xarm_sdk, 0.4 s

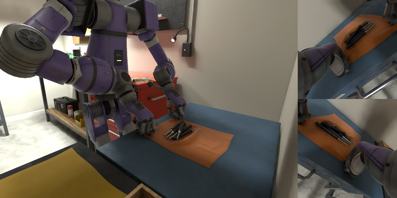R 300 -107 855, 0 0 -100, 100 5 0, 0, tips 19 44 106, 20 58 106, 7 45 63, -10 43 56. L 305 103 855, 0 0 -100, -99 12 0, 0, tips 17 -46 105, 19 -59 106, 7 -45 63, -10 -42 56. Base. Camera 657 -509 1156, -61 74 -28, 76 64 1
right.set_servo_cartesian([300.1, -107.2, 854.9, 179.8, -0.2, 93.0])
right.set_gripper_position(0)
right.move_thumb(18.6, 44.4, 105.8)
right.move_index(19.8, 58.3, 106.1)
right.move_middle(6.5, 44.9, 62.6)
right.move_ring(-9.9, 42.8, 55.7)
left.set_servo_cartesian([305.5, 102.9, 854.6, -179.9, -0.3, -96.8])
left.set_gripper_position(0)
left.move_thumb(17.4, -45.8, 104.8)
left.move_index(18.5, -58.8, 105.7)
left.move_middle(6.6, -44.8, 62.9)
left.move_ring(-10.0, -42.4, 56.2)
base.move(0.0, 0.0, 0.0)

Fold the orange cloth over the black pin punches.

right.set_servo_cartesian([309.5, -107.4, 871.1, 180.1, -0.1, 93.1])
right.move_thumb(19.8, 54.6, 99.5)
right.move_index(20.5, 49.5, 102.7)
right.move_middle(6.5, 44.2, 63.2)
right.move_ring(-9.9, 42.4, 56.0)
left.set_servo_cartesian([316.1, 103.3, 871.8, -180.2, -0.1, -96.7])
left.move_thumb(19.6, -55.1, 99.3)
left.move_index(20.1, -50.3, 102.4)
left.move_middle(6.6, -44.8, 62.7)
left.move_ring(-10.0, -42.7, 55.7)
base.move(-0.2, -0.2, 0.0)
